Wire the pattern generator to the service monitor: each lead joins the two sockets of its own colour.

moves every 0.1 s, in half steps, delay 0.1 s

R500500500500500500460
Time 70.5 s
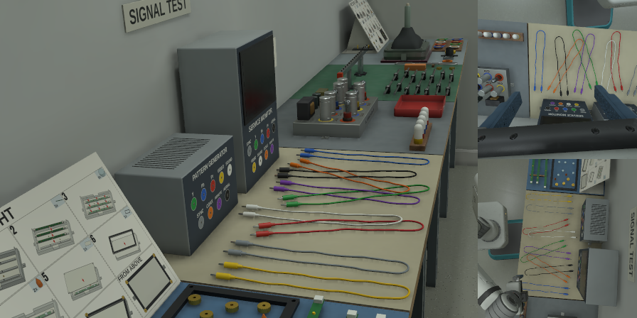C519 R585534652500600499481499402110e631496575

R496504501501500502460
R492512502502502506460
R483528507503504512500
R472542512504504513500
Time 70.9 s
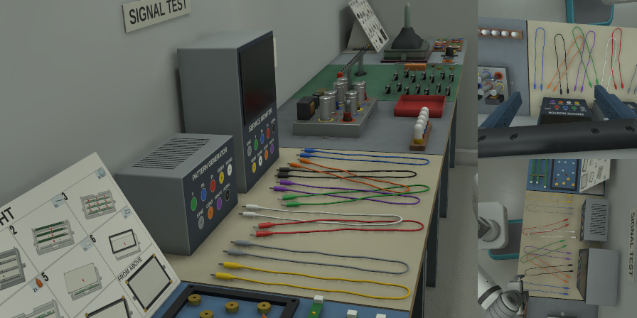C519 R584535653498600500480500402110e632496574

R459560518504504515500
R450574520504504515460
R444582522505506517460
R442586522505506519460
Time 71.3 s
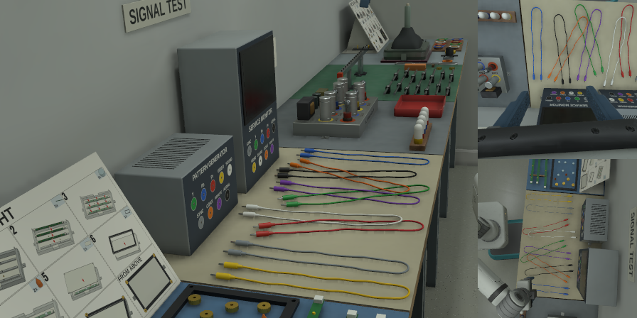C519 R575549656487599503477500403081e631496575

R442588522507506519460
R442586524507506519460
R440586525505506519465
R440588525505504519500
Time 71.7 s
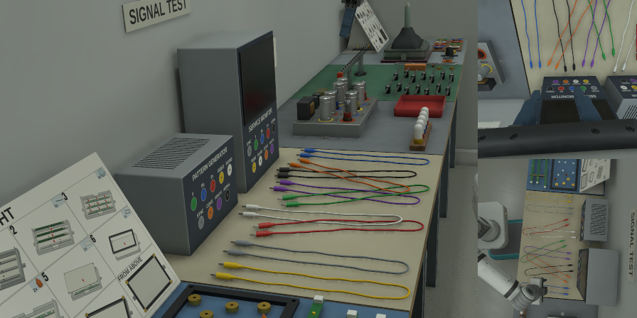C519 R563568661474596508472501404045e629497578

R442586522505504519500
R442584522507506519500
R448576521507506517500
R455566517504504515500
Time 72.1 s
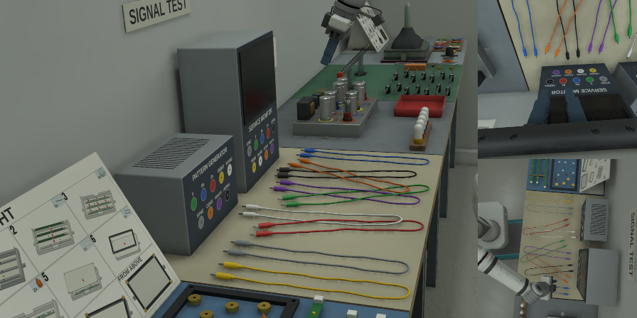C519 R550586666462591513468501405023e623500585

R466548513504502515500
R477530508504502513500
R489514505502502508500
R496506501501502504500
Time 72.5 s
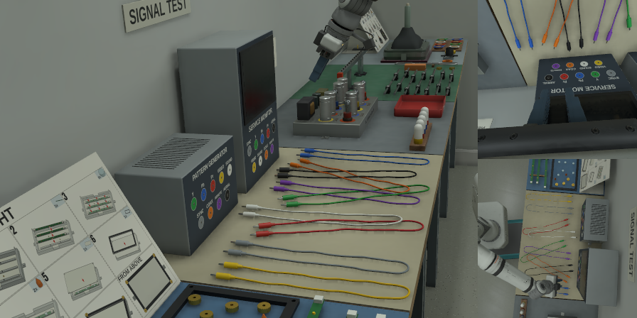C519 R544595668454587516466500406023e619503589

R500500500
hold
hold
hold
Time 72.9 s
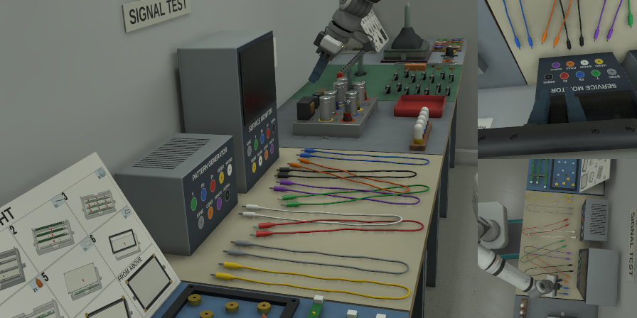C519 R544596668453587517466500406023e619503589

R500502500
R500506500e500508500
R500516500e500518500
R500528500e500530500
R500538500e500538500
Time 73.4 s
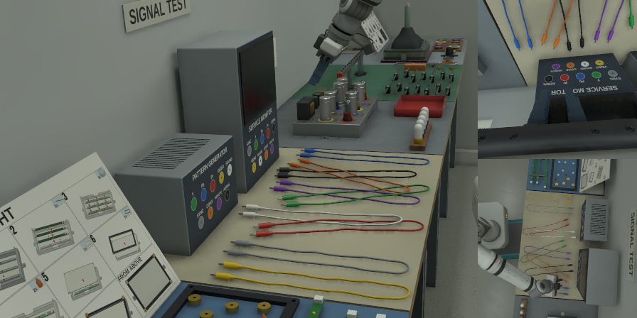C519 R544598668453587517466500406023e619505590

R500550500e499544502
R500554500e497546503
R500548500e499544502
R500542500e500542500
